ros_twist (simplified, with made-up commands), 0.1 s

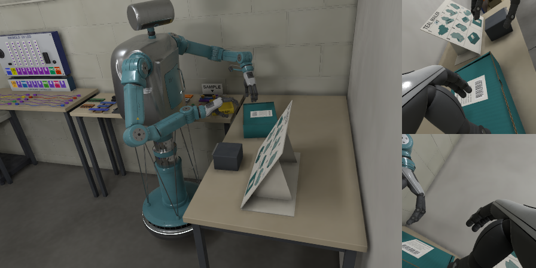R 441 -82 170, 67 48 -56, 62 4 78, 71, tips 15 4 125, 21 90 126, 4 90 126. L 510 132 146, -2 -2 -100, -50 87 -1, 70, tips 15 -4 125, 21 -89 125, 4 -90 125. Base. Camera 739 -1466 811, -28 83 -47, 96 26 -12

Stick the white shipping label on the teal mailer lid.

right_twist: {linear: {x: 0.000, y: 0.000, z: 0.000}, angular: {x: 0.00, y: 0.00, z: 0.00}}
right_gripper: {position: 0.096}
right_thumb: {thumb_x: 0.000, thumb_y: -0.033, thumb_z: -0.009}
right_index: {index_x: 0.001, index_y: 0.022, index_z: -0.004}
right_middle: {middle_x: 0.000, middle_y: 0.037, middle_z: 0.001}
left_twist: {linear: {x: -0.070, y: 0.173, z: 0.059}, angular: {x: 0.00, y: 0.00, z: 0.00}}
left_gripper: {position: 0.071}
left_thumb: {thumb_x: 0.000, thumb_y: 0.000, thumb_z: 0.000}
left_index: {index_x: 0.000, index_y: 0.000, index_z: 0.000}
left_middle: {middle_x: 0.000, middle_y: 0.000, middle_z: 0.000}
cmd_vel: {linear: {x: 0.000, y: 0.000}, angular: {z: 0.00}}
